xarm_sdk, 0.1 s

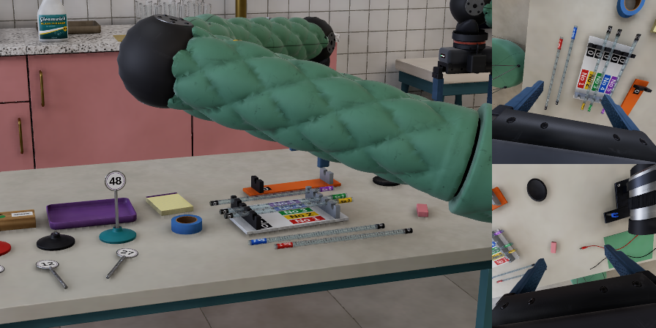R 802 25 211, 0 0 -100, 0 -100 0, 110. L 712 388 160, 0 -1 -100, 99 15 0, 110. Camera -703 850 574, 93 -22 -28, -23 -97 0
right.set_servo_cartesian([801.9, 24.8, 210.5, 179.9, 0.1, 0.0])
right.set_gripper_position(850)
left.set_servo_cartesian([712.3, 388.3, 159.7, 179.9, 0.6, 98.4])
left.set_gripper_position(850)

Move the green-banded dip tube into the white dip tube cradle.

finish()
